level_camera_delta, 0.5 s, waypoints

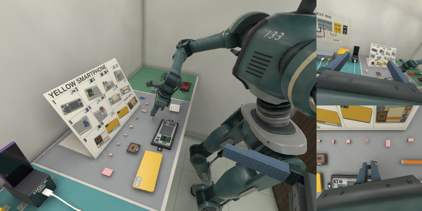R 1 487 623, -37 93 4, 9 0 100, 11. L 82 177 89, -84 7 54, 54 -5 84, 110. Base. Camera 546, 3 58 82, 100 -6 0

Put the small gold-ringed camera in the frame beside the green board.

R522511396500522500497 L500500500 B500500500
